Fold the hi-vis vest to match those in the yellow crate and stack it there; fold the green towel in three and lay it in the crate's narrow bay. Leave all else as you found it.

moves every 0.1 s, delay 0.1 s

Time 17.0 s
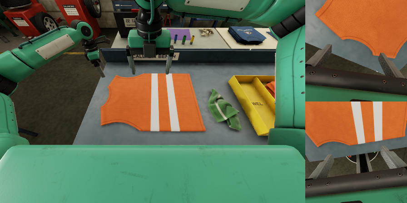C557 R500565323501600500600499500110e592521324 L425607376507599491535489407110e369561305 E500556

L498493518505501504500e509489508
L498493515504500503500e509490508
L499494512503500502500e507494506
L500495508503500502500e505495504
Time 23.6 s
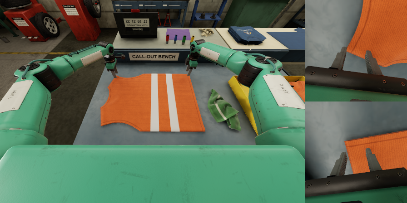C557 R574643412499600500500500400044e604568325 L429644405500600500500500400044e392572321 E500556

R502506497 L499506496
hold
R500500498
hold
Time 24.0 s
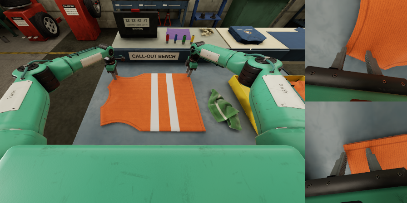C557 R575646412499600500500500400044e604568325 L428646404500600500500500400044e391572320 E500556

hold
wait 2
R500498498
R500497497
hold
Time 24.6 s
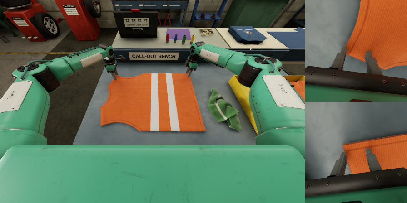C557 R575646412499600500500500400044e604568325 L428646404500600500500500400044e391572320 E500556

hold
R500499499
hold
R500500499 L500500498
L500501498
R500501498 L499501499
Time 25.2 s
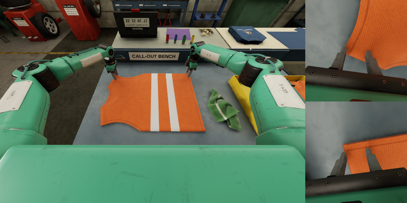C557 R575646411499600500500500400044e604568325 L428646404500600500500500400044e391572320 E500556

R500502499 L500501499
R500503499 L500501499
R500502499 L500502499
R500501498 L500502499
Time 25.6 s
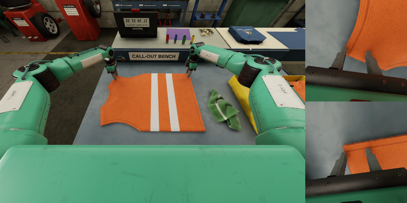C557 R575647412499600500500500400044e604568325 L428647404500600500500500400044e391572320 E500556

R500501499
R500502499 L500501499
R500502499 L500502499499500499500
R500502499 L500502498
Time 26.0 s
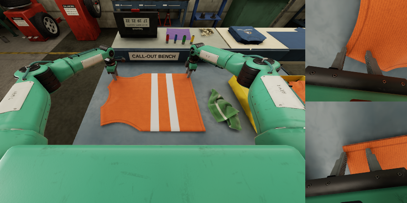C557 R575648412499600500500500400044e603569325 L428648404500600500500500400044e391573320 E500556

R500501499 L500501498500500500500
R500501498499500500500 L500501499
R500502499 L500501499
R500503499 L500502499
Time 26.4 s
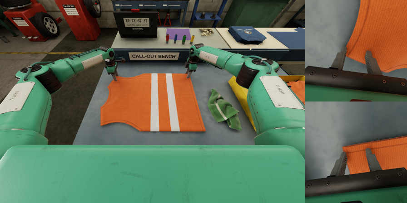C557 R575649412499600500500500400044e603570325 L428649404500600500500500400044e392574320 E500556

R500499499 L500499499
hold
hold
hold
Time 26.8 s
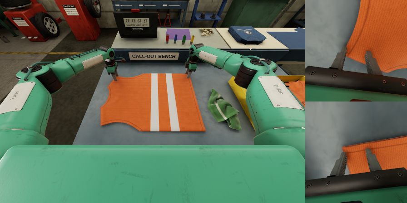C557 R575649412499600499500499400044e602570326 L428649404500600499500499400044e392574320 E500556

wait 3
R500500499 L500500499
R500501499 L500501499
hold
R500501498 L500501499
R500502499 L500502499
R500502499 L500502499
